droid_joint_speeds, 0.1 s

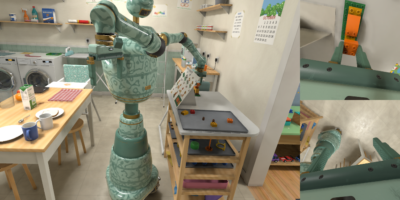R joints 93 -9 67 106 24 145 23, 336 -484 422, 0 0 -100, 0 -100 0, 110. L joints 7 98 -61 69 140 -51 -82, 188 713 117, -1 0 -100, 81 59 -1, 31. Torso joints 464. Base. Camera 859 -909 610, -56 74 -37, 78 62 5

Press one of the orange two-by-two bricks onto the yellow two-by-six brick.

[0.00, 0.00, 0.00, 0.01, 0.00, 0.00, 0.00, 0.00, 0.00, -0.04, -0.03, -0.05, 0.05, 0.05, 0.01, 0.99, 0.000, 0.000, 0.000, 0.00]
